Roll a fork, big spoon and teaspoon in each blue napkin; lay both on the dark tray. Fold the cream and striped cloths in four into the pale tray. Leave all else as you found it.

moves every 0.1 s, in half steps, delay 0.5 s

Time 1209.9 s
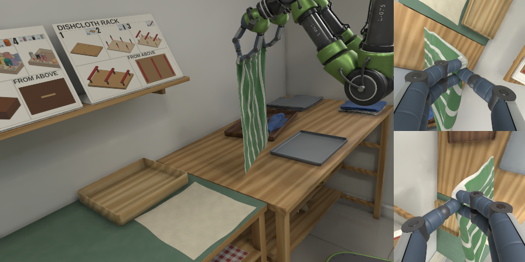C521 R564535578461590521578544456000t500493645i512504646m488504646e657556545 L531535511460590518417456536000t500507645i512494646m488495647e607556451

R513504490496502493500 L517504493496500493500
R513506490 L515506494
R511510491498502497500 L515508494498500497500
R510512494 L512510493
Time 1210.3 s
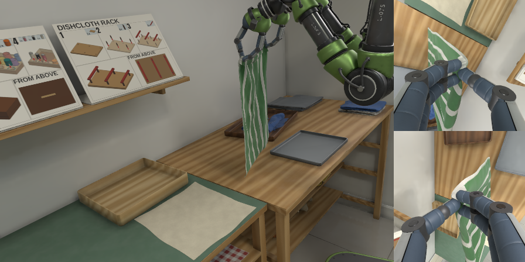C521 R566535577465591521579541455000t500493645i512504646m488504646e656556545 L533535510462591516416459536000t500507645i512494646m488495647e607556451

R510512494499500498500 L512510493499500498500
R509510495499500498500 L509510495
R507508496 L507508496499500498500
L505506497
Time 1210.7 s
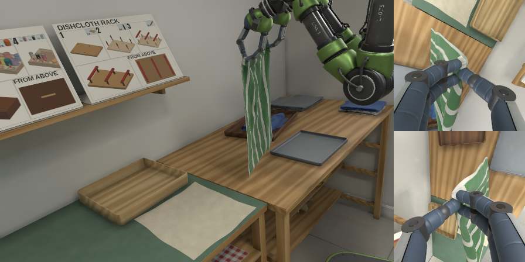C521 R567536576468593519580537453000t500493645i512504646m488504646e655556545 L535536510465593514415463536000t500507645i512494646m488495647e606555452

hold
hold
hold
hold
